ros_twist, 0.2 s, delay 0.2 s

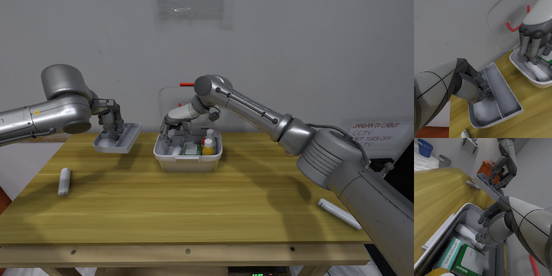R 685 164 841, -1 16 -99, -8 98 16, 25, tips 15 30 135, 25 71 136, 7 72 136, -11 44 71. L 641 343 892, 0 0 -100, -100 -8 0, 0, tips 17 -42 134, 25 -56 135, 7 -57 135, -12 -47 60. Base. Head 5 37. Camera 143 10 1274, 80 7 -60, 9 -100 0

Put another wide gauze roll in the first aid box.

right_twist: {linear: {x: -0.123, y: -0.165, z: 0.069}, angular: {x: -0.02, y: -0.02, z: 0.20}}
right_gripper: {position: 0.037}
right_thumb: {thumb_x: -0.003, thumb_y: -0.013, thumb_z: -0.002}
right_index: {index_x: 0.000, index_y: 0.019, index_z: -0.005}
right_middle: {middle_x: 0.000, middle_y: 0.013, middle_z: 0.001}
right_ring: {ring_x: 0.000, ring_y: 0.000, ring_z: 0.000}
left_twist: {linear: {x: 0.000, y: 0.000, z: 0.000}, angular: {x: 0.00, y: 0.00, z: 0.00}}
left_gripper: {position: 0.000}
left_thumb: {thumb_x: 0.000, thumb_y: 0.000, thumb_z: 0.000}
left_index: {index_x: 0.000, index_y: 0.000, index_z: 0.000}
left_middle: {middle_x: 0.000, middle_y: 0.000, middle_z: 0.000}
left_ring: {ring_x: 0.000, ring_y: 0.000, ring_z: 0.000}
cmd_vel: {linear: {x: 0.000, y: 0.000}, angular: {z: 0.00}}
head: {pan: 0.00, tilt: 0.00}
